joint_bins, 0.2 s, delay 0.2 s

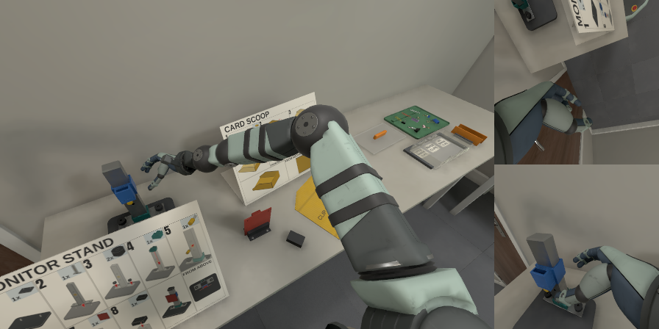R joints 109 12 38 80 -13 2 7, 624 68 209, -7 82 -57, 100 9 1, 61, tips 12 2 105, 20 76 106, 5 75 105, -8 34 55. L joints 131 -5 -63 77 -42 -56 -57, 441 512 352, -46 74 -49, -41 31 86, 17, tips 12 -19 105, 13 -60 105, 6 -37 62, -8 -34 55. Torso joints 739. Base. Head -23 46. Camera 130 -29 693, 64 -27 -72, -39 -92 0

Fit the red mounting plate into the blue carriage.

138 148 115 149 124 124 118 98 128 133 128 128 123 128 128 122 128 128 128 128 128 128 128 128 128 128 128 54 128 128 128 128 128 128 128 128 128 128 128 128 128 128 128 128 128 128
